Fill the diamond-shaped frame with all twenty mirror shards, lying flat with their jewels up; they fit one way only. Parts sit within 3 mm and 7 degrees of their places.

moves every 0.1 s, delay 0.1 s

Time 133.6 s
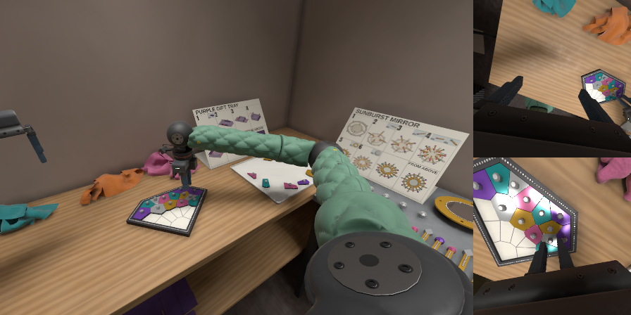C529 R459620417500600499518501598021e584581403 L370565358500600500568500573110e335524237

R557496536501513500500
R557497536500514499500
R557497536500514499500
R558497536500514500500
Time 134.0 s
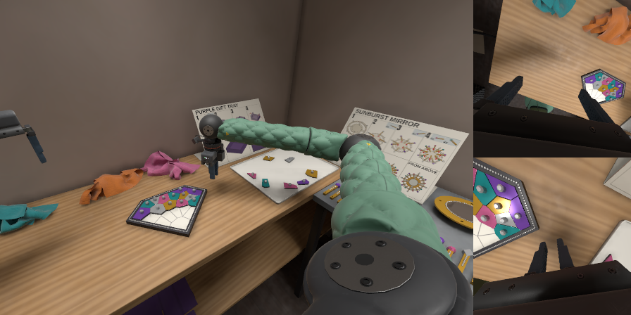C529 R484619432500600500537500593021e605572395 L370565358500600500568500573110e334524237

R557497535500513500500
R558498536500513500500
R558499536501513500500
R558499536501514499500
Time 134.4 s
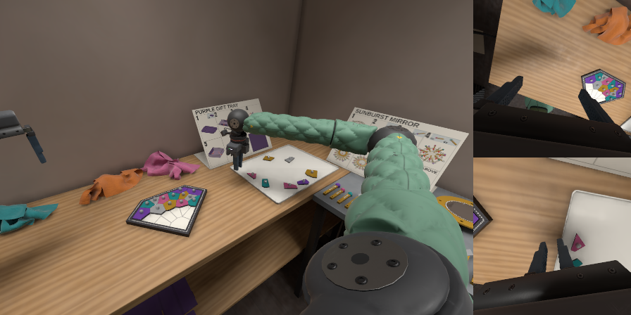C529 R509619448500600499555501584021e620562387 L369565358500600500568500573110e334524237

R557499535500514499500
R557500535500513500500
R557501535501513500500
R559501537501514500500
